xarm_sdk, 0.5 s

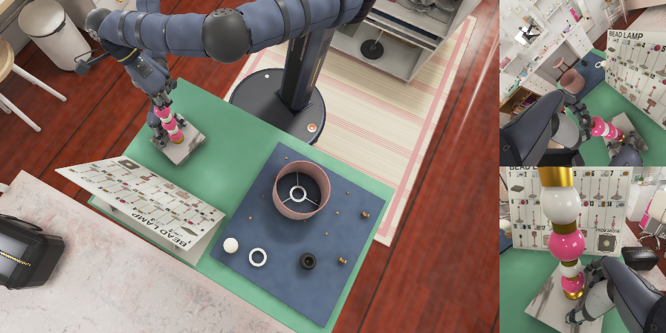R 549 40 43, -14 57 -81, 97 24 0, 59, tips 16 -3 125, 15 97 125, 6 43 75, -10 41 66, -22 39 59. L 544 56 298, 0 0 -100, 26 -97 0, 21, tips 15 -29 124, 24 -65 125, 6 -64 125, -10 -40 62, -21 -40 56. Base. Camera 602 554 1081, -18 -24 -95, -80 60 0
right.set_servo_cartesian([549.3, 40.2, 42.6, -179.7, -35.7, 103.4])
right.set_gripper_position(521)
right.move_thumb(15.8, -3.4, 124.7)
right.move_index(15.1, 97.5, 125.1)
right.move_middle(6.2, 43.4, 74.6)
right.move_ring(-9.8, 40.7, 66.2)
right.move_little(-21.6, 39.2, 59.2)
left.set_servo_cartesian([543.9, 56.4, 298.0, 179.9, -0.2, 14.8])
left.set_gripper_position(187)
left.move_thumb(14.6, -28.6, 123.7)
left.move_index(24.3, -65.1, 125.2)
left.move_middle(6.1, -64.2, 124.8)
left.move_ring(-9.5, -40.2, 62.1)
left.move_little(-21.1, -39.7, 56.0)
base.move(0.0, 0.0, 0.0)

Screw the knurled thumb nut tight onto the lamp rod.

right.set_servo_cartesian([549.1, 38.6, 29.9, -180.1, -35.0, 103.5])
right.set_gripper_position(388)
right.move_thumb(6.7, 6.6, 124.4)
right.move_index(13.1, 94.5, 126.1)
right.move_middle(6.2, 43.4, 74.7)
right.move_ring(-9.8, 40.7, 66.4)
right.move_little(-21.4, 39.2, 59.2)
left.set_servo_cartesian([546.7, 57.8, 297.1, 180.0, -0.3, -46.3])
left.set_gripper_position(59)
left.move_thumb(19.0, -61.7, 110.1)
left.move_index(20.9, -46.9, 119.1)
left.move_middle(5.8, -47.3, 117.8)
left.move_ring(-9.5, -40.2, 57.6)
left.move_little(-20.8, -40.4, 52.6)
base.move(0.0, 0.1, 0.0)
